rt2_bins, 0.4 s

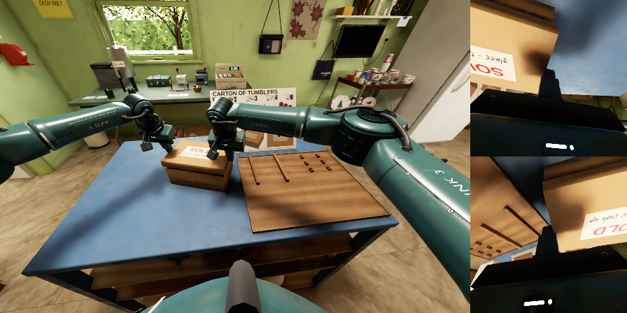R 564 35 117, 31 -8 -95, 16 99 -4, 0. L 609 279 113, 33 -5 -94, 13 99 -1, 0. Base. Head 2 38. Camera 116 3 476, 78 3 -62, 4 -100 0

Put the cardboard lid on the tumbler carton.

0 127 126 122 130 129 128 255 127 125 125 131 128 128 255 128 128 128 128 128
